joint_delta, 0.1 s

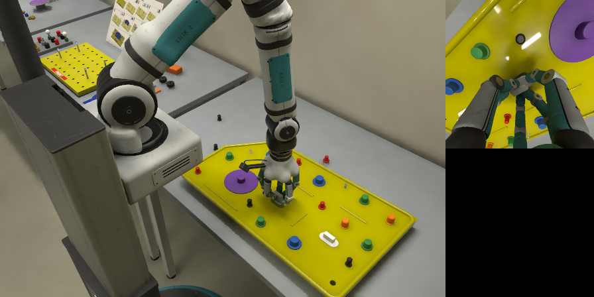R joints 26 42 131 2 7 -28, 378 -155 37, 0 0 -100, 100 0 0, 13, tips 0 -14 146, 28 -8 147, 7 10 144, -9 15 147, -27 -10 147. Torso joints 875. Base. Camera -239 -686 885, 48 60 -64, 75 -66 -6

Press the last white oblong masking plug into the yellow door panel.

R500521492506485494487t500506497i488503495m497495497r506488493l512504495 B500500500
